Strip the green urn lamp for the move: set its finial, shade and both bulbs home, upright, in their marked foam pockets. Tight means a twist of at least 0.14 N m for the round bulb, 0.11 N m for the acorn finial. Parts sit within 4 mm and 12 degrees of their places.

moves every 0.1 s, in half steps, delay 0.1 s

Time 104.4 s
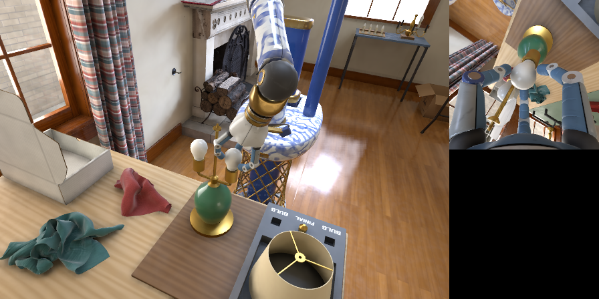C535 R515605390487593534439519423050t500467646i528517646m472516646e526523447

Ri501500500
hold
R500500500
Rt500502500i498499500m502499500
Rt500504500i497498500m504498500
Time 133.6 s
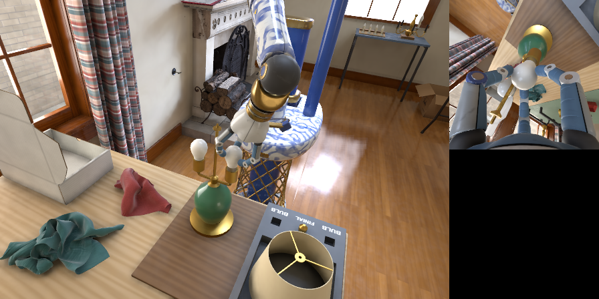C535 R516602391471593521488518402042t500471646i525515646m476514646e529517455

R503498506500410500500
R503498504500444500500
R500500500500480500500
hold
hold
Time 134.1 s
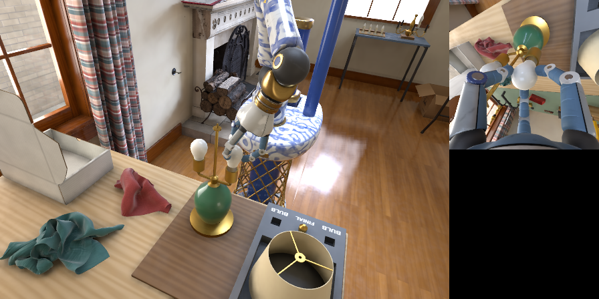C535 R516602391464593506531517406041t500471646i525515646m476514646e531513462

R500490502t500510496i488492495m512492495
R500480502t500515494i482489491m518489491
R504480501497496496500i481488491
R509488503491490494500t500515494m518488491
R516510509483478487500
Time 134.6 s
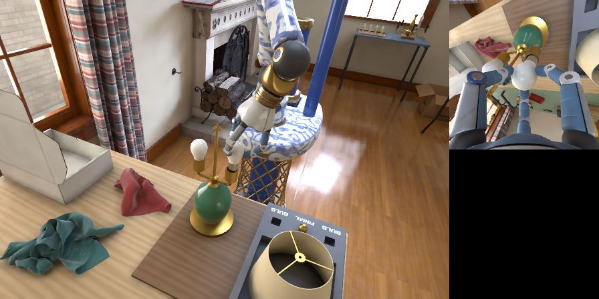C535 R517599391466594502534514407040t500472646i525515646m476514646e533511466

R525530514476466482500
R533544515474460480500
R539560511478456481500i486489493m520491492
R540562509481452487500
R542558509486450492500i492493497m510494496
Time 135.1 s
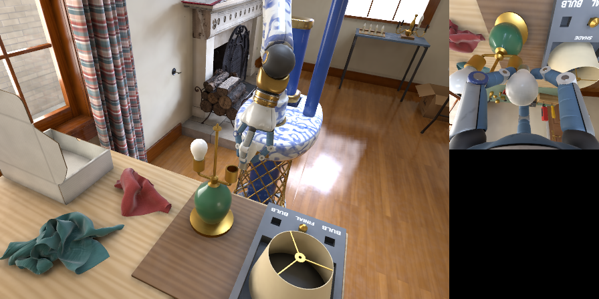C535 R526610393485595474566490426025t500477644i517510643m484510643e539506478

R549560504493450497500t500510496i492494497m507494497
R552562497498450502500i492494496
R557558492502450510500m507493496
R560554485505452515500
R559552479505454519500
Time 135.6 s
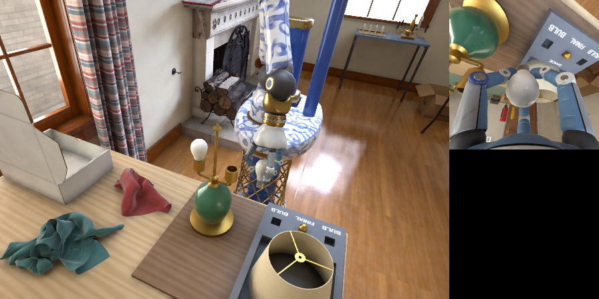C535 R541626392494595468593494463025t500477644i517510643m484509643e534509469

R557550478506454523500
R553552480504456526500
R546556484503458526500e520532429
R529556489501468520500e516530440
R511548496500480512500
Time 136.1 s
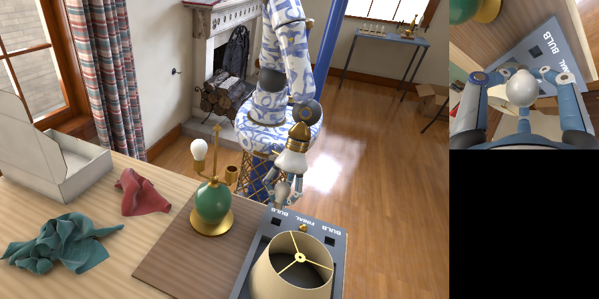C535 R554642388486594468599516502025t500477644i517510643m484509643e538517451

R504528499i493493496m507492496
R500508500
Rt500506498i499496499m501496499
hold
Ri499496499
Rt500510497i495494498m505494498
hold
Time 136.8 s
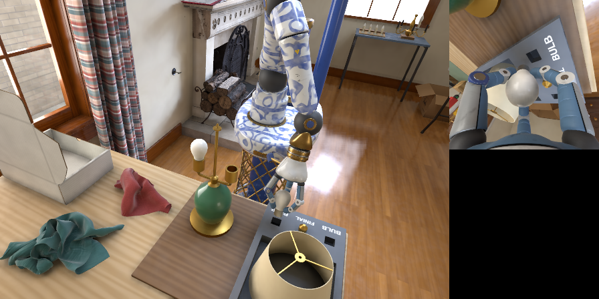C535 R554645388485593468598517504026t500477645i518509644m483509644e539519448

R498500498
hold
Ri497495499m503494499
Rt500507497i498496499m502495499
Rt500506498i499497499m501496499
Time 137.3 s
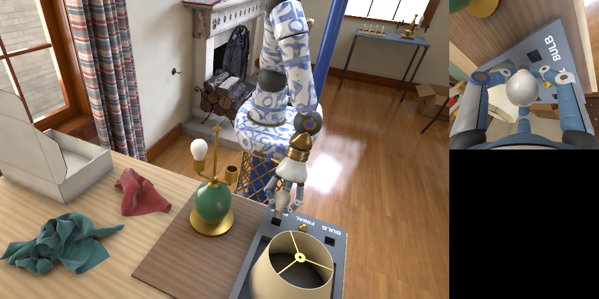C535 R554645388485593468598517504026t500478645i518509645m483509645e539519447

R500504502506500499500t500504499i500498500m500497499
R498514502519500495500i501498500m499498500
R498520500529500489500i500498500m500499500
R500524500530500487500t500504499i497497499m502500500
R500522502530500487500t500503499i497498499m502501500
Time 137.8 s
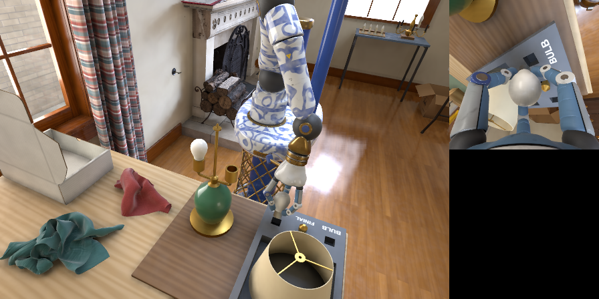C535 R554648388490598481599511506027t500479645i521510646m481508645e530525443

R500522502530500487500t500501500i497499499m501502500
R500518500522500488500
R500508500511498494500i498499499m500501500
Rt500500501i499499500m499501501
R500500500500500500500t500499501
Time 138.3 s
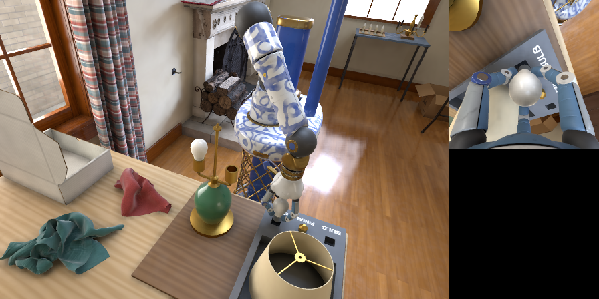C535 R554652389499600500600501508027t500479645i520511646m481510646e522533438

Ri500500501
R498500498t500499500i500501500m500501500
R495500497t500501500i499500500m501500500
R495504495t500499500m500501500
R497508496
